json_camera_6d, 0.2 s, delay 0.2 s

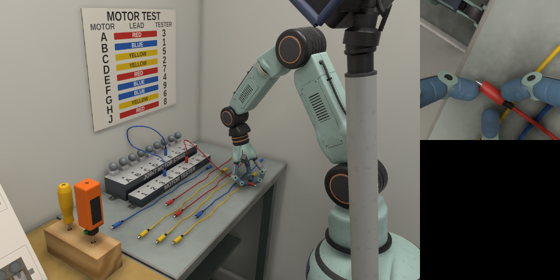R 148 154 1186, 25 95 17, -79 10 61, 25, tips 0 -20 133, 17 10 132, -17 10 133. Base. Camera 587, 3 -93 -37
{"arm": {"position": [0.148, 0.154, 1.186], "rotation": [-0.561, 0.285, -0.777, -0.789, 0.103, 0.606], "gripper": 0.025, "thumb": [0.000, -0.020, 0.133], "index": [0.017, 0.010, 0.132], "middle": [-0.017, 0.010, 0.133]}, "base": [0.000, 0.000, 0.000]}

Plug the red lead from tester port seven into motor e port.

{"arm": {"position": [0.148, 0.162, 1.188], "rotation": [-0.561, 0.286, -0.777, -0.789, 0.102, 0.606], "gripper": 0.025, "thumb": [0.000, -0.020, 0.133], "index": [0.017, 0.010, 0.131], "middle": [-0.017, 0.010, 0.133]}, "base": [0.000, 0.000, 0.000]}
